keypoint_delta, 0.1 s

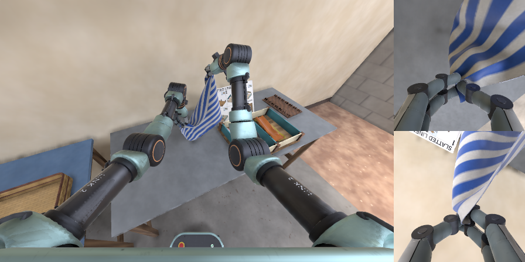R 66 275 660, -28 50 82, -72 46 -52, 0, tips 0 3 141, 12 3 147, -12 -5 143. L -93 556 551, -3 100 7, 89 5 -45, 0, tips 0 5 143, 12 -6 145, -12 -6 145. Base. Head 0 48. Camera 811, 0 74 67, 100 0 0

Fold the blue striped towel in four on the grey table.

R500500500500499500500499500t500519486i500475485m500485491 L500500500t500477486i500517490m500519490 B500500500
